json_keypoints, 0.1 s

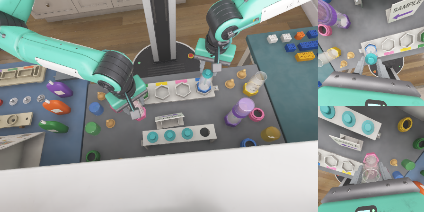R 555 -134 143, 0 0 -100, 51 -86 0, 47. L 453 138 145, 0 -1 -100, -43 -91 1, 36. Base. Camera 792 -22 672, -39 -5 -92, 9 99 -9
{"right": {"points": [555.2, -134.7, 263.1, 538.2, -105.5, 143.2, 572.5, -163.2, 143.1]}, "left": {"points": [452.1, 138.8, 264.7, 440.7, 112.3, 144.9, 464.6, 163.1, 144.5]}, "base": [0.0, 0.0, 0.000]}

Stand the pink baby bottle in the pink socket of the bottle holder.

{"right": {"points": [541.2, -109.9, 316.2, 525.2, -83.6, 196.3, 557.4, -135.6, 196.2]}, "left": {"points": [450.5, 142.2, 283.9, 439.1, 116.3, 164.0, 464.7, 166.2, 163.9]}, "base": [-0.2, 0.0, 0.000]}
